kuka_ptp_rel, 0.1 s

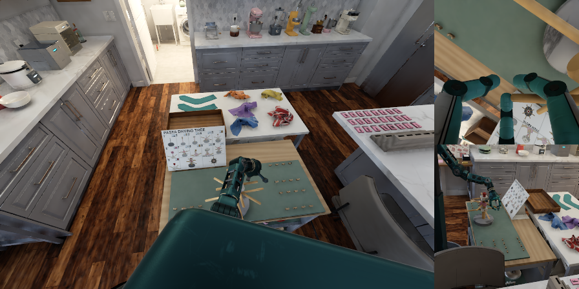R joints 93 32 50 -47 -51 -92, -14 -573 203, -3 -34 -94, 90 41 -17, 22, tips 0 -19 152, 17 10 152, -17 10 153. Torso joints 842. Base. Head -75 50. Camera 49 -74 1003, 16 -62 -77, -97 -25 0

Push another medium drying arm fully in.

PTP_REL {A1 0.00, A2 -0.07, A3 0.16, A4 0.04, A5 -0.05, A6 -0.07}
GRIP(22.7)
